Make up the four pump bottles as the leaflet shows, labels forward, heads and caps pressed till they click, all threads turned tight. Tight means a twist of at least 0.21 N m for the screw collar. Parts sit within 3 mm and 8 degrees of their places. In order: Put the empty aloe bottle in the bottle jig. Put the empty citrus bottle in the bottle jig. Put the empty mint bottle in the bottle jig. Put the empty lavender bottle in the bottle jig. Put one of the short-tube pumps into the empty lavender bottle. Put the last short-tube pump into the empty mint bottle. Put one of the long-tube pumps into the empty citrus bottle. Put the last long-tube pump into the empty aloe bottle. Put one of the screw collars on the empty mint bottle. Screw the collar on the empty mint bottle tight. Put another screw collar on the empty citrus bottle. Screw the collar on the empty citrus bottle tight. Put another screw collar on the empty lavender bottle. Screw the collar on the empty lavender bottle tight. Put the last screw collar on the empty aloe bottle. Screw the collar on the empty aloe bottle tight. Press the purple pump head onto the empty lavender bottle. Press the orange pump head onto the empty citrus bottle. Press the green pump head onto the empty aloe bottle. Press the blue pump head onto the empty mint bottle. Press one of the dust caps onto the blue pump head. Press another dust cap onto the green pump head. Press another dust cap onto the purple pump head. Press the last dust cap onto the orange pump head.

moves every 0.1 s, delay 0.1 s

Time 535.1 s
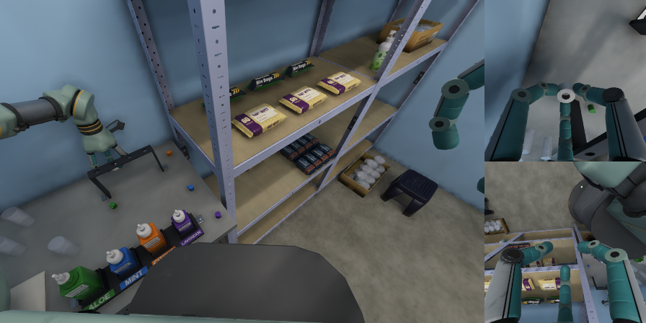C549 R557533280500600500400500494045t500469647i526515646m474515646e621497264 L383630356495599489599506514024t500522645i517490644m484491644e378549295

L511443486t500489495i486508492m513508493
L518452477t500488495i485509492m514509493
L528459470t500486493i483510490m516510491
L537463467
L547471464t500485493i482510490m517510490e495481487
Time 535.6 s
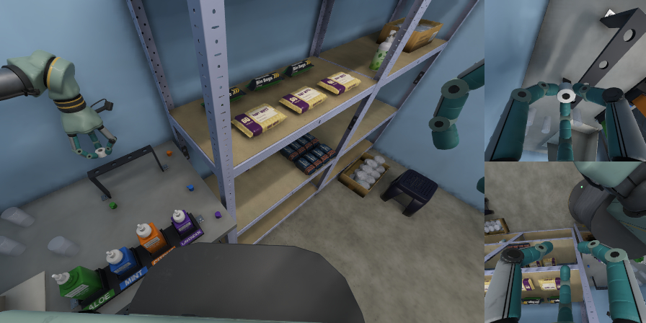C549 R557533280500600500400500494045t500469647i526515646m474515646e621497264 L387609351495599489599506514024t500522645i517490644m484491644e375537289

L556480461t500487495i484509492m515509492e497487491
L560488458t500486493i482510490m517511490
L562492456
L560494457
L556496460
